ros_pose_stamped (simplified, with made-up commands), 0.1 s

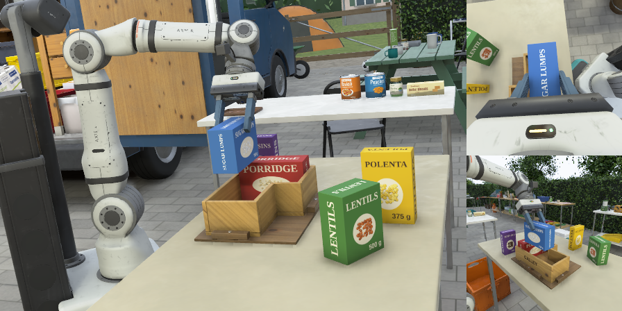R 297 -259 211, -41 -43 -80, -73 69 0, 57. Base. Camera -139 -1410 442, 34 91 -23, 92 -37 -12
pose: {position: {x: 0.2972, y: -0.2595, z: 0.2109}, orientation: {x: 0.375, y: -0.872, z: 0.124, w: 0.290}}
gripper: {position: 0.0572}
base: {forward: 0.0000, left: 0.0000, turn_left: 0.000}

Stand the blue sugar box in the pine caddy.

pose: {position: {x: 0.2988, y: -0.2619, z: 0.2076}, orientation: {x: 0.373, y: -0.870, z: 0.129, w: 0.294}}
gripper: {position: 0.0512}
base: {forward: -0.0002, left: -0.0001, turn_left: 0.000}
